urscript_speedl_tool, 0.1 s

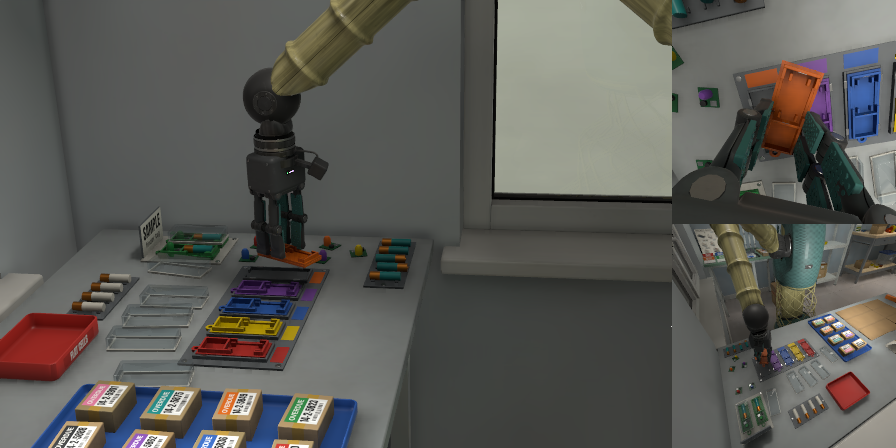R -109 580 1484, 0 100 0, -61 0 -79, 35. Base. Camera 655, -1 35 94, 100 4 0

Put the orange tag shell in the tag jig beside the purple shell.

speedl(in_tool([-0.089, -0.031, 0.067, -0.03, -0.03, -1.28]), a=5)
rq_move(204)
set_base([0.000, 0.000, 0.00])
